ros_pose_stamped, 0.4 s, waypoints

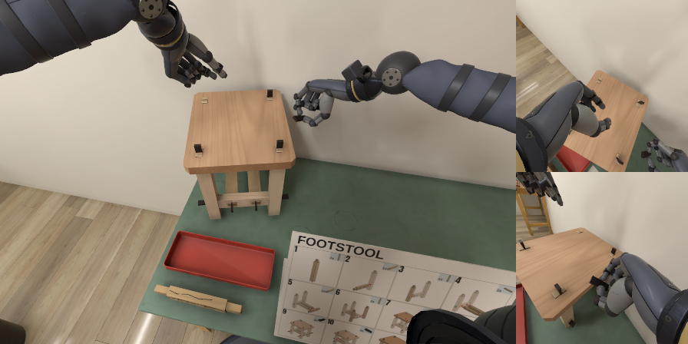R 574 -215 329, -2 46 -89, 95 30 13, 4, tips 17 33 107, 19 59 108, 6 45 64, -10 42 58, -22 41 52. L 627 -24 440, 8 -69 -72, -72 -54 44, 11, tips 15 -28 124, 15 -65 125, 6 -44 74, -10 -40 66, -21 -39 59. Base. Head -11 51. Camera 125 -15 711, 62 -13 -77, -20 -98 0
right_pose: {position: {x: 0.5741, y: -0.2147, z: 0.3292}, orientation: {x: -0.564, y: -0.792, z: -0.185, w: 0.145}}
right_gripper: {position: 0.0039}
right_thumb: {thumb_x: 0.0174, thumb_y: 0.0327, thumb_z: 0.1068}
right_index: {index_x: 0.0186, index_y: 0.0588, index_z: 0.1079}
right_middle: {middle_x: 0.0062, middle_y: 0.0446, middle_z: 0.0643}
right_ring: {ring_x: -0.0104, ring_y: 0.0415, ring_z: 0.0575}
right_little: {little_x: -0.0218, little_y: 0.0413, little_z: 0.0520}
left_pose: {position: {x: 0.6272, y: -0.0243, z: 0.4402}, orientation: {x: 0.858, y: -0.351, z: 0.179, w: 0.330}}
left_gripper: {position: 0.0110}
left_thumb: {thumb_x: 0.0151, thumb_y: -0.0282, thumb_z: 0.1240}
left_index: {index_x: 0.0153, index_y: -0.0646, index_z: 0.1253}
left_middle: {middle_x: 0.0062, middle_y: -0.0437, middle_z: 0.0744}
left_ring: {ring_x: -0.0097, ring_y: -0.0400, ring_z: 0.0656}
left_little: {little_x: -0.0211, little_y: -0.0386, little_z: 0.0595}
base: {forward: 0.0000, left: 0.0000, turn_left: 0.000}
head: {pan: -0.200, tilt: 0.886}

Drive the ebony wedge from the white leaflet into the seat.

right_pose: {position: {x: 0.5967, y: -0.1624, z: 0.3574}, orientation: {x: -0.681, y: -0.652, z: -0.308, w: 0.130}}
right_gripper: {position: 0.0000}
right_thumb: {thumb_x: 0.0174, thumb_y: 0.0359, thumb_z: 0.1051}
right_index: {index_x: 0.0186, index_y: 0.0552, index_z: 0.1063}
right_middle: {middle_x: 0.0062, middle_y: 0.0447, middle_z: 0.0643}
right_ring: {ring_x: -0.0100, ring_y: 0.0414, ring_z: 0.0578}
right_little: {little_x: -0.0212, little_y: 0.0404, little_z: 0.0525}
left_pose: {position: {x: 0.6273, y: -0.0248, z: 0.4399}, orientation: {x: 0.858, y: -0.351, z: 0.179, w: 0.330}}
left_gripper: {position: 0.0107}
left_thumb: {thumb_x: 0.0146, thumb_y: -0.0284, thumb_z: 0.1237}
left_index: {index_x: 0.0152, index_y: -0.0644, index_z: 0.1252}
left_middle: {middle_x: 0.0066, middle_y: -0.0438, middle_z: 0.0744}
left_ring: {ring_x: -0.0098, ring_y: -0.0400, ring_z: 0.0658}
left_little: {little_x: -0.0208, little_y: -0.0387, little_z: 0.0595}
head: {pan: -0.198, tilt: 0.886}
